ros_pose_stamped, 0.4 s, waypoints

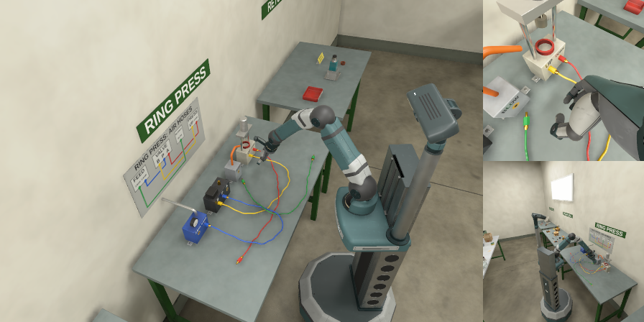R 501 -372 108, 49 33 -81, -22 -85 -48, 15, tips 17 26 106, 17 68 108, 7 44 74. Base. Camera 453 1008 1473, 7 -71 -70, -100 -4 -7
pose: {position: {x: 0.5013, y: -0.3722, z: 0.1078}, orientation: {x: -0.935, y: 0.168, z: -0.226, w: 0.215}}
gripper: {position: 0.0147}
thumb: {thumb_x: 0.0171, thumb_y: 0.0260, thumb_z: 0.1063}
index: {index_x: 0.0172, index_y: 0.0677, index_z: 0.1075}
middle: {middle_x: 0.0065, middle_y: 0.0437, middle_z: 0.0740}
base: {forward: 0.0000, left: 0.0000, turn_left: 0.000}

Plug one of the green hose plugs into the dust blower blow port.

pose: {position: {x: 0.5028, y: -0.3626, z: 0.1067}, orientation: {x: -0.969, y: -0.007, z: -0.176, w: 0.174}}
gripper: {position: 0.0149}
thumb: {thumb_x: 0.0166, thumb_y: 0.0259, thumb_z: 0.1063}
index: {index_x: 0.0169, index_y: 0.0676, index_z: 0.1075}
middle: {middle_x: 0.0065, middle_y: 0.0437, middle_z: 0.0741}
